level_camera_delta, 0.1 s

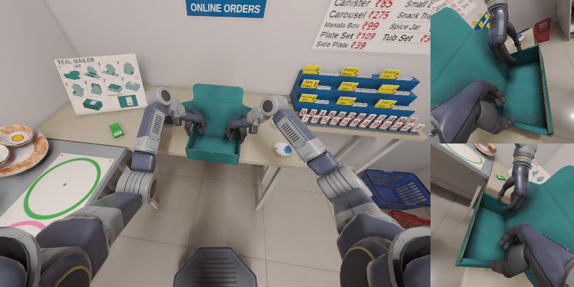R 91 526 473, 1 100 -1, -87 1 49, 34, tips 21 21 125, 21 70 125, 4 70 125, -12 71 121, -27 73 109. L -90 525 509, -2 100 0, -90 -1 -44, 35, tips 19 -20 126, 21 -70 125, 4 -70 125, -13 -71 122, -27 -72 109. Base. Head 0 50. Camera 1470, 0 77 64, 100 0 0

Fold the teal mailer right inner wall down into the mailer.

R505507534500499501497t493503499i500499500m500500500r500500500l500500500 L503510532500499498496t495496499i500500500m500500500l500500500 B500500500
